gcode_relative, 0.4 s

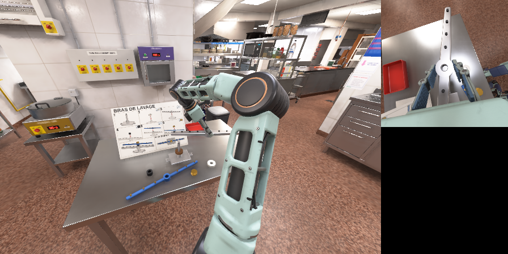R 452 -305 171, -14 -52 -84, -97 24 2, 48. Base. Camera -3 88 552, 73 -45 -51, -52 -85 0

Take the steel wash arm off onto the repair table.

G91 G1 X-30.6 Y-75.5 Z-28.9 A0.1 B-0.3 C-8.5 S38.2
